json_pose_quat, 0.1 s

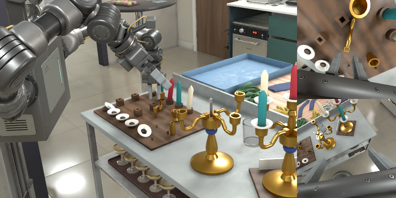R 497 -277 525, 55 30 -78, 39 -92 -8, 110. L 443 550 124, -3 -9 -100, 97 -25 -1, 30. Camera 541 -1300 889, -6 92 -39, 100 4 -7
{"right": {"position": [0.497, -0.277, 0.525], "rotation": [0.102, -0.927, -0.176, -0.316], "gripper": 0.110}, "left": {"position": [0.443, 0.550, 0.124], "rotation": [0.026, 0.788, 0.614, -0.040], "gripper": 0.030}}

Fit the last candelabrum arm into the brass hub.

{"left": {"position": [0.443, 0.551, 0.112]}}
